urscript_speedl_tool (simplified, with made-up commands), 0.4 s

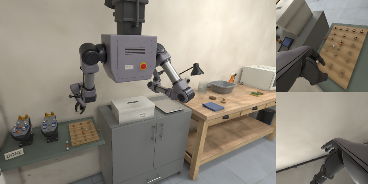R 215 246 1376, 64 -68 35, -73 -41 54, 96, tips 15 -12 123, 26 105 124, 5 106 125, -16 106 122, -40 102 103. L -511 672 1278, -39 92 2, -92 -40 4, 13, tips 15 -27 124, 22 -66 126, 5 -44 74, -11 -40 66, -27 -38 59. Base. Camera 813, 1 34 94, 100 -3 0

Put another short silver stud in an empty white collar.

right: speedl(in_tool([0.000, 0.000, 0.000, 0.00, 0.00, 0.00]), a=5)
right: rq_move(0)
right: set_thumb([0.000, 0.000, 0.000])
right: set_index([0.000, 0.000, 0.000])
right: set_middle([0.000, 0.000, 0.000])
right: set_ring([0.000, 0.000, 0.000])
right: set_little([0.000, 0.000, 0.000])
left: speedl(in_tool([-0.100, -0.168, 0.062, 0.64, -0.30, -0.94]), a=5)
left: rq_move(220)
left: set_thumb([0.000, 0.000, 0.000])
left: set_index([0.000, 0.000, 0.000])
left: set_middle([0.000, 0.000, 0.000])
left: set_ring([0.000, 0.000, 0.000])
left: set_little([0.000, 0.000, 0.000])
set_base([0.000, 0.000, 0.000])
